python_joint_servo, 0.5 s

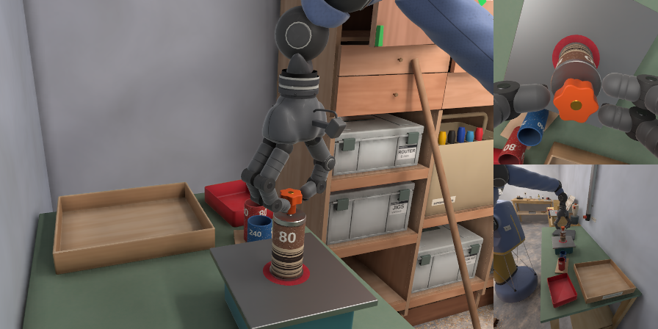R joints 132 19 -109 101 -79 37 127, 698 1 1041, 0 0 -100, 73 68 0, 43, tips 0 -34 159, 15 32 160, -15 32 160. Torso joints 468. Camera 727 656 1338, 7 -94 -34, -100 -8 2
arm.servo_j([2.302, 0.327, -1.897, 1.770, -1.372, 0.652, 2.217])
arm.gripper.move(0.043)
arm.move_thumb(0.000, -0.034, 0.159)
arm.move_index(0.015, 0.032, 0.160)
arm.move_middle(-0.015, 0.032, 0.160)
torso.move(0.468)

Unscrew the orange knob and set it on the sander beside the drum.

arm.servo_j([2.299, 0.329, -1.894, 1.766, -1.377, 0.655, 2.885])
